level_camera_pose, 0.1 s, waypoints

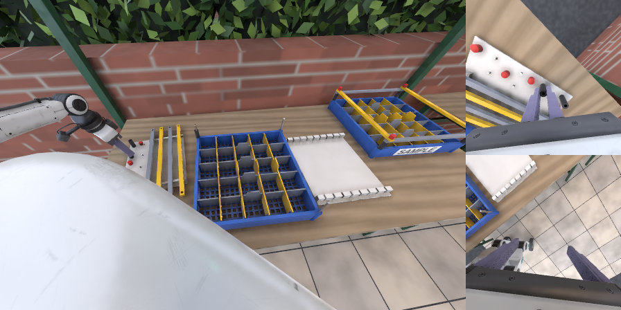R 463 253 -44, -1 100 0, 79 1 -61, 128. L -452 507 442, 9 99 14, -84 0 54, 17. Base. Head 33 50. Camera 548, 0 77 64, 100 0 0
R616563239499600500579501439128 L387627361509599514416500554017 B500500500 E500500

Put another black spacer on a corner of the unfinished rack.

R616563239499600499579501439128 L387620360509599514416500554000 E497500
